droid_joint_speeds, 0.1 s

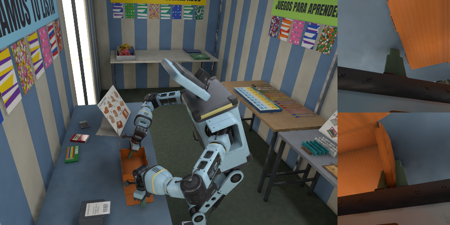R joints 95 33 -99 103 -132 70 -103, 520 -129 19, 38 1 -93, 7 -100 1, 9. L joints 92 54 -91 105 71 -78 22, 455 297 17, -2 5 -100, -51 -86 -4, 0. Torso joints 437. Base. Camera 508 1204 1041, -16 -87 -46, -99 17 4

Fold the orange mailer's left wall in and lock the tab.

[0.00, -0.01, 0.00, -0.01, 0.00, 0.00, -0.01, 0.99, -0.01, -0.01, -0.01, -0.02, 0.00, 0.01, -0.01, 1.00, 0.000, 0.000, 0.000, 0.00]
